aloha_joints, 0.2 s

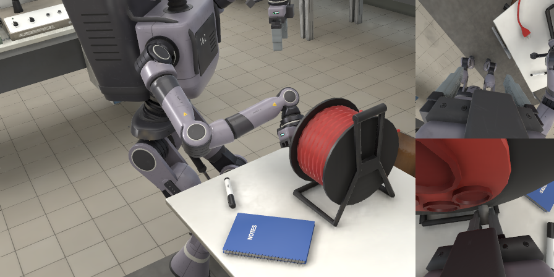R joints 47 41 -50 96 18 -106 71, 521 -384 824, 31 -58 -75, -68 -69 24, 20. L joints 119 2 -91 75 -62 97 -105, 403 -28 1072, 0 0 -100, 0 -100 0, 94. Torso joints 312. Camera 696 -1616 1681, -30 81 -51, 95 28 -12
[2.074, 0.037, -1.586, 1.317, -1.083, 1.696, -1.835, 1.00, 0.813, 0.724, -0.872, 1.681, 0.307, -1.844, 1.235, 0.21, 0.312]

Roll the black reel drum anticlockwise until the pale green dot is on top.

[2.074, 0.037, -1.585, 1.318, -1.082, 1.697, -1.834, 1.00, 0.856, 0.735, -0.917, 1.681, 0.299, -1.954, 1.151, 0.17, 0.311]
